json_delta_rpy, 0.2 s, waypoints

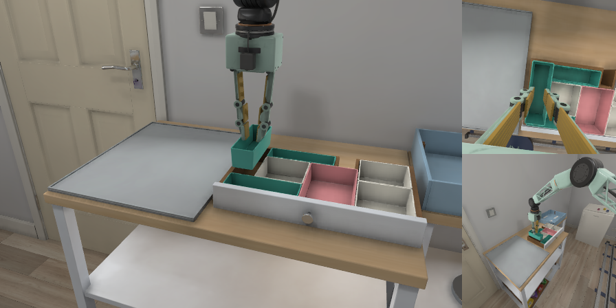R 999 -190 142, 0 0 -100, -1 -100 0, 33. Base. Camera 147 -441 493, 85 31 -43, 34 -94 -1

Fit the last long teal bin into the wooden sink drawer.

{"arm": {"position": {"x": 0.9, "y": -0.6, "z": -6.4}}}
